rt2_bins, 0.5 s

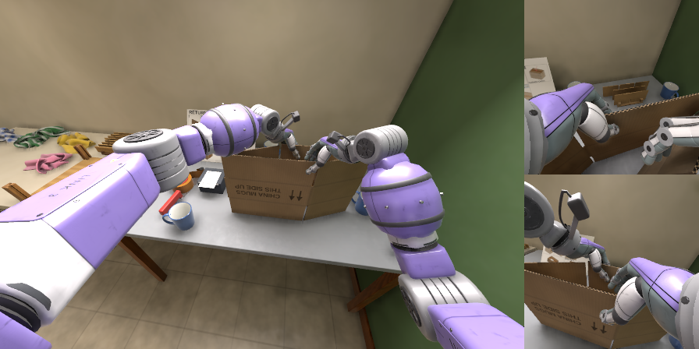R 548 -80 1098, 10 47 -88, 99 -4 9, 44, tips 15 17 124, 21 76 126, 4 76 125, -12 77 121. L 644 -49 1063, -9 -53 -84, -99 0 11, 0, tips 15 -37 123, 21 -49 125, 5 -51 124, -12 -52 120. Base. Head 7 41. Camera 97 11 1435, 75 10 -66, 13 -99 0

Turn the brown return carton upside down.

0 128 140 105 128 128 128 138 128 128 128 128 128 128 128 128 128 128 128 128 128 128 128 128 128 128 255 128 128 128 128 128 128 128 128 128 128 129 127 128 128 128 128 128
